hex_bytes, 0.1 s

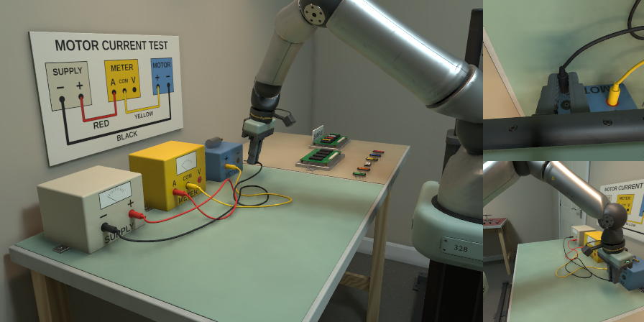R 31 312 1094, -18 98 10, -48 0 -88, 12. Base. Camera 363, 0 28 96, 100 1 0

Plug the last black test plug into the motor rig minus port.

7F6804803800800800FFF800800800
